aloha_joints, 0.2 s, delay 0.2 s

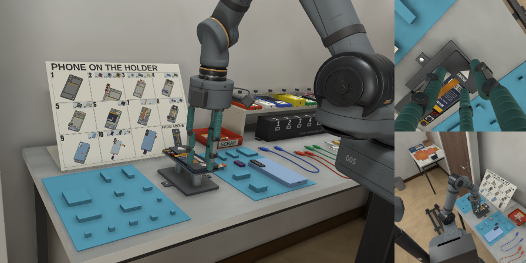R joints -1 65 27 123 -9 34 -87, 356 -275 79, 0 -1 -100, -26 97 -1, 45. Torso joints 745. Base. Camera 647 439 390, -34 -89 -30, -94 32 10
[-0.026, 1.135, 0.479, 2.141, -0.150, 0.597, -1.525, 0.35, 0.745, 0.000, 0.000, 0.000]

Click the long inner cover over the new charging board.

[-0.029, 1.138, 0.496, 2.144, -0.145, 0.574, -1.517, 0.28, 0.745, 0.000, 0.000, 0.000]
